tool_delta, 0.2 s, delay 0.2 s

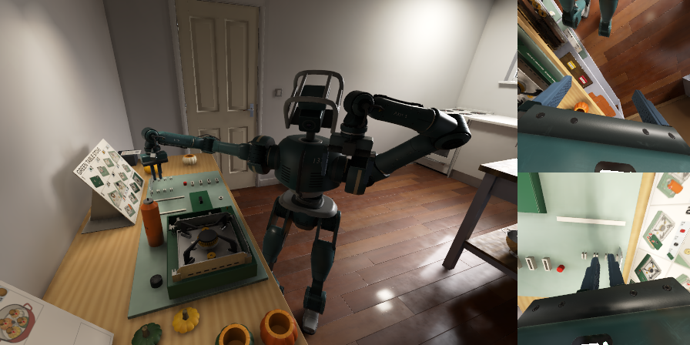R -481 503 1016, 1 100 -2, -80 0 -60, 16. L 264 292 629, 0 100 0, 91 0 -42, 110. Base. Camera 618, 1 42 91, 100 -2 0

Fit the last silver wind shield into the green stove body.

R412509514500499526500 L500500500
